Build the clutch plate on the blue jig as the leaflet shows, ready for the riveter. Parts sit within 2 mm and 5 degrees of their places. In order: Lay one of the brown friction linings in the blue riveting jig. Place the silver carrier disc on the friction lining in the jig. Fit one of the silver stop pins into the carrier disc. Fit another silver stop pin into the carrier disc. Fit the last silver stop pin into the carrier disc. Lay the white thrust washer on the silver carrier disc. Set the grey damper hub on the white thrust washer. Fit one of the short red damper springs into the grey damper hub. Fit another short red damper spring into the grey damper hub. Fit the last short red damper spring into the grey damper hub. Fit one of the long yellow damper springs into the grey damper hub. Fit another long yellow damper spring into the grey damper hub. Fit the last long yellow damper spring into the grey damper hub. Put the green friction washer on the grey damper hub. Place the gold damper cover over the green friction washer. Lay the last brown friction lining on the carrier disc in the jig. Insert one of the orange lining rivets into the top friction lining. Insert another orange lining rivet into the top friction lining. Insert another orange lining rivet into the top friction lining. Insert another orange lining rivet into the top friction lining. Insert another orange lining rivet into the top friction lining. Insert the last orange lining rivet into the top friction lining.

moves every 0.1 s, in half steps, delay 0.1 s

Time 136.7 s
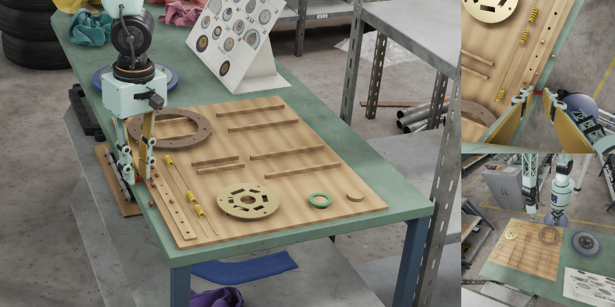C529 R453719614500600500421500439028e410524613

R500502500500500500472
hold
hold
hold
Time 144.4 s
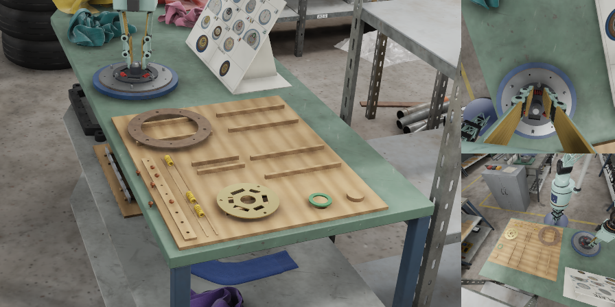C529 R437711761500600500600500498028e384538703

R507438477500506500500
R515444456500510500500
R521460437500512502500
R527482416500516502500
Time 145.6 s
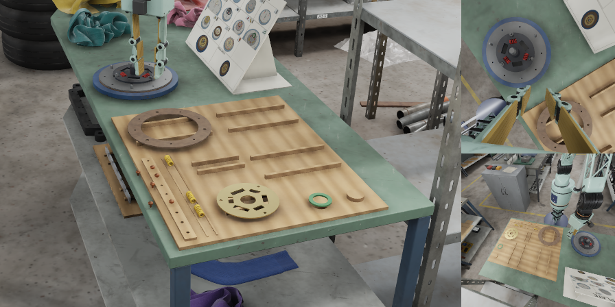C529 R451699714500600502594501466043e390522672

R534502391496522501500
R535504393496522499500
R534504392496522499500
R534504392496522499500
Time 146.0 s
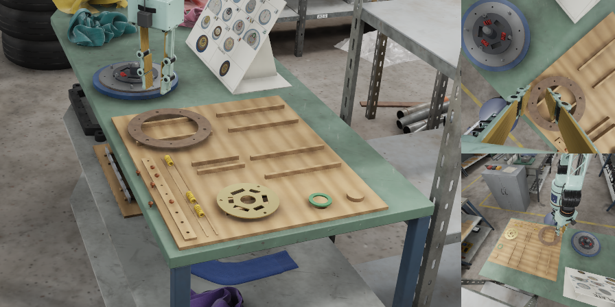C529 R458699692500600502587501451043e395520659

R535502393496522499500
R534502392496522499500
R534502392496522499500
R534504392496522499500
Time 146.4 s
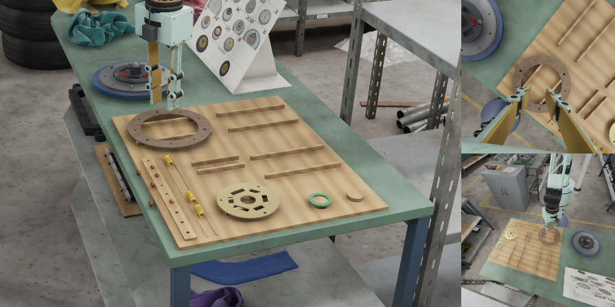C529 R465700670500600502578501438043e400519646

R534504392496522499500
R534504391496522499500
R536502391496522499500
R535502393496522499500
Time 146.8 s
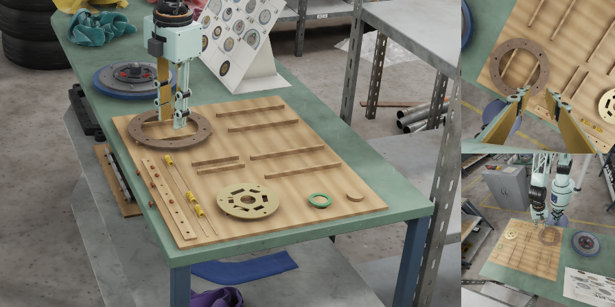C529 R471700647500600501568501426043e404520632

R535504393496522499500
R534504392496522499500
R534504392496522499500
R535502393496522497500
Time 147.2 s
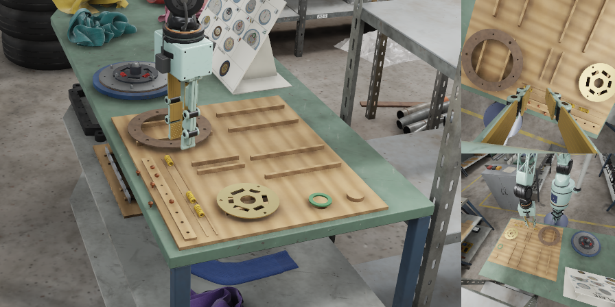C529 R478701625499600501555502417043e408522619

R535504395496522497500
R531506404496520499500
R526508420496516499500
R519522445496512499500
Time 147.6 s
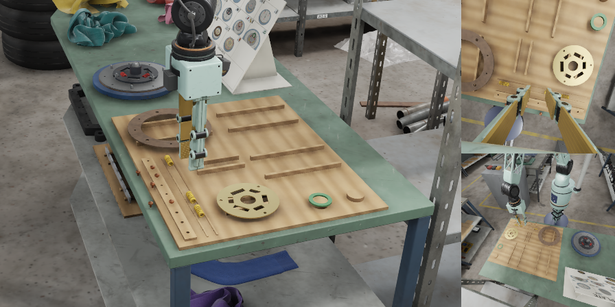C529 R485701604499600502541502409043e412525606

R511534467
R505542487496502497500
R501536496
R502520500
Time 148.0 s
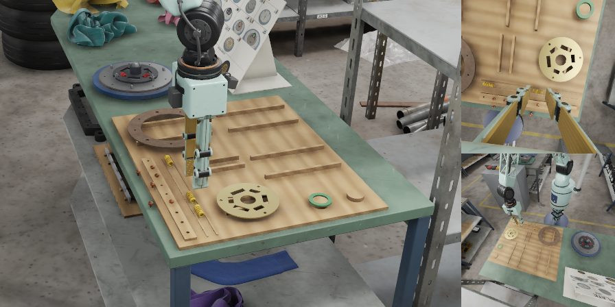C529 R488708595499600501536501407043e416530601

hold
R500500500
hold
hold
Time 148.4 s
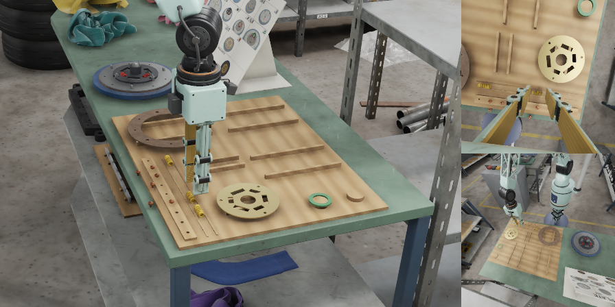C529 R488710595500600500536500407043e417531601

hold
R500514502
R499528504
R499534504
R500526502
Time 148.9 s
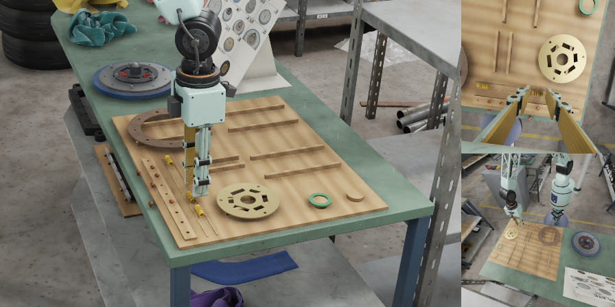C529 R488713596500600500536500407043e419532601

R502514500
hold
R500500500
hold
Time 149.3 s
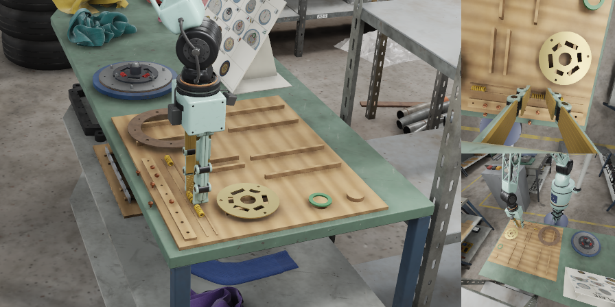C529 R488717596500600500536500407043e421535601

R500500500500500500460
R500500500500500500460
R500500500500500500460
hold
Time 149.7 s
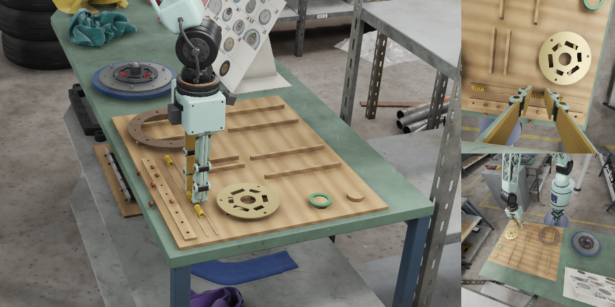C529 R488717596500600500536500407033e421535601

hold
hold
R500486500
R500468502
R496446511
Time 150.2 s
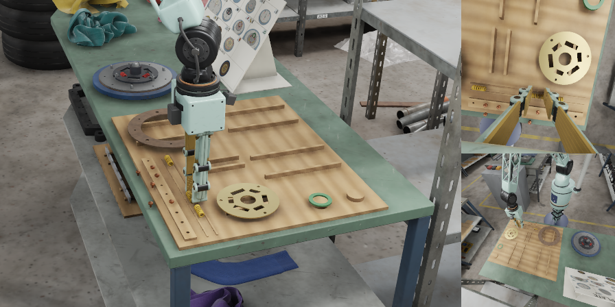C529 R488716596500600500536500407033e420534601

R495436526
R488444549
R482462572500498502500
R477482593
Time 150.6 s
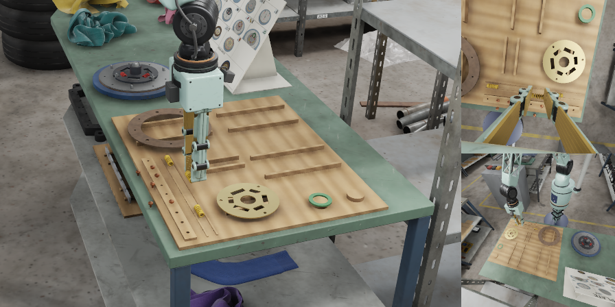C529 R486704601501600500536500407033e413526605

R473490607502496502500
R472496611502496502500
R472498613
R472498613504498501500
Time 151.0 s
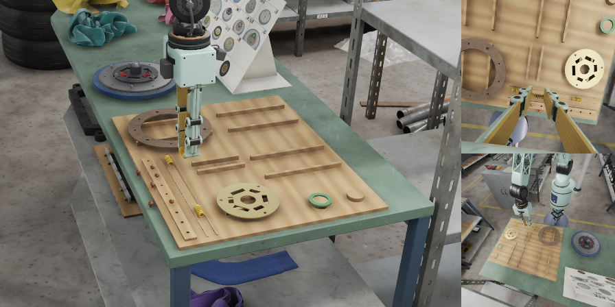C529 R481701624501600499539498408033e409522622

R472496613504496501500
R472496613
R472496613504496503500
R472498613
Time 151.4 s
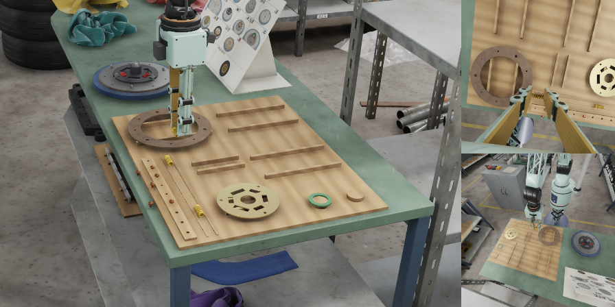C529 R475701648501600498540498408033e405521636

R472498613504498501500
R472498613504498501500
R472496613504496501500
R474498613
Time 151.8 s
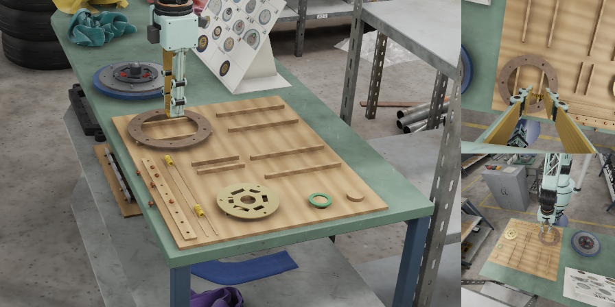C529 R470700668501600499542498409033e402521646

R474498613504496501500
R472498613
R472496613504496501500
R473496615
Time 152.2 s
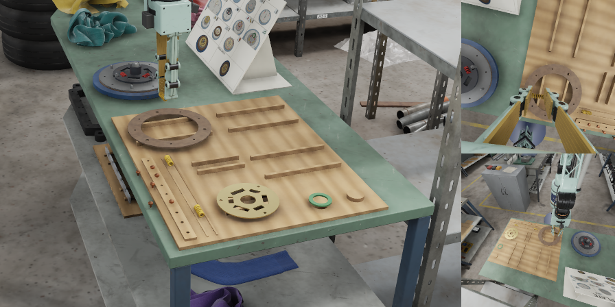C529 R464699691500600499544499410033e398522660

R474498613
R472498613504496501500
R472498613
R472496613504496501500
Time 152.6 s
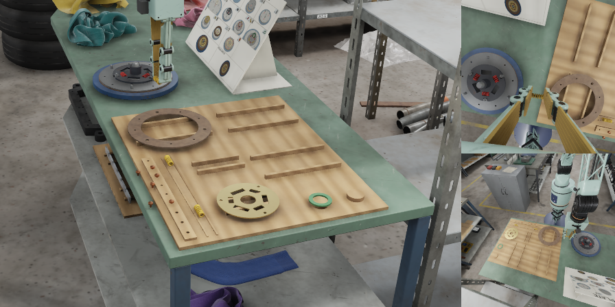C529 R458699714500600499546499411033e393525673

R474496613
R474496613502496500500
R474500609
R476502599504498501500
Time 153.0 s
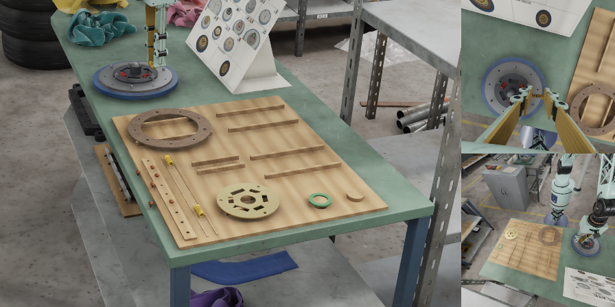C529 R452698738500600499548499412033e389529686

R479508584504498501500
R484524558
R491540535
R497544514
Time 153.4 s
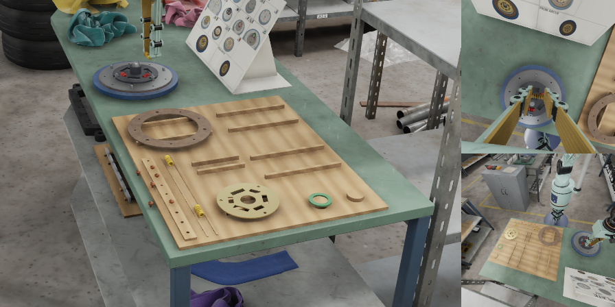C529 R448700755500600498549498413033e387535696

R501540504
R502522498
hold
hold
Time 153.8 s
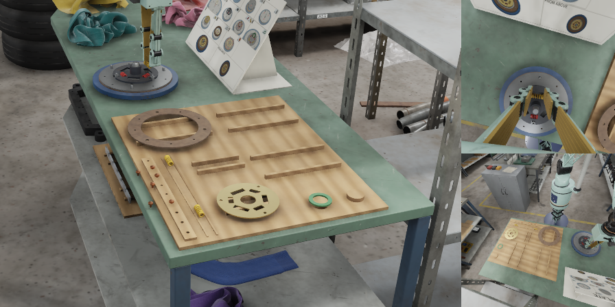C529 R448707757500600499549500413033e389539699

hold
hold
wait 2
R498510500
R496518499
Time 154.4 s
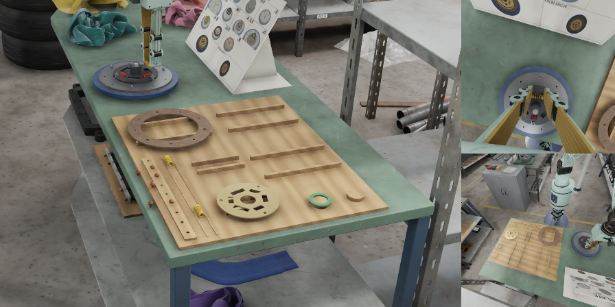C529 R448707757500600500549500413033e389539699

R498520500500502500500
R498516500
R500512500
R500512500
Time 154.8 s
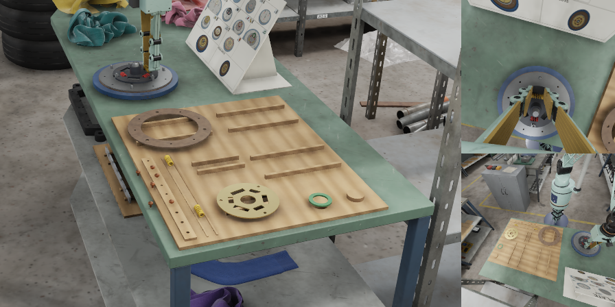C529 R447711757500600500548500412033e390541700

hold
hold
hold
hold
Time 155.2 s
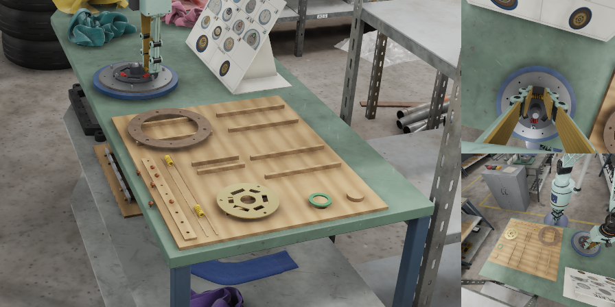C529 R447712757500600500548500412033e390541700

R500500500500500500510
R500500500500500500506
hold
hold
hold
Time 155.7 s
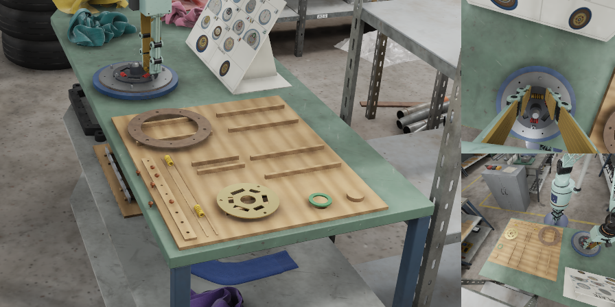C529 R447712757500600500548500412039e390541700

hold
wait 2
R500486500500500500504
R500470498
R502448488
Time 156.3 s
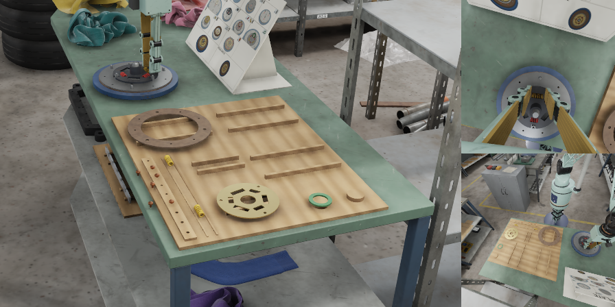C529 R447711757500600500548500412042e390541700

R505440476
R507446454500502500500
R509460436
R515482413500502502500
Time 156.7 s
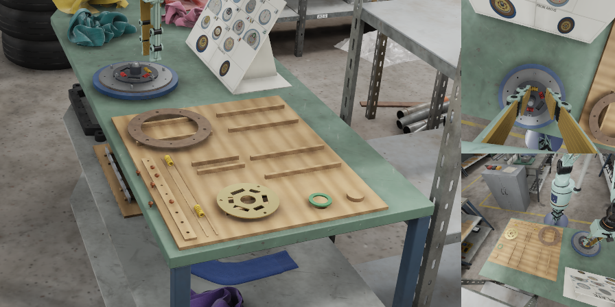C529 R448699750501600500548500412043e387533694

R516496397500504502500
R518502389
R516502389498504502500
R518504389
